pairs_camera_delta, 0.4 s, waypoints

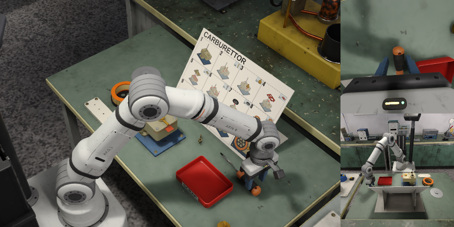R 270 216 1499, 0 68 73, -84 40 -37, 46. Base. Camera 1292, 0 -68 -73

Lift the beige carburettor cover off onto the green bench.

position x=-22 y=-130 z=+17 rotation rx=-0.2 ry=-16.8 rz=-17.9 grip=+10 | base forward=+0 left=+0 turn_left=+0.0
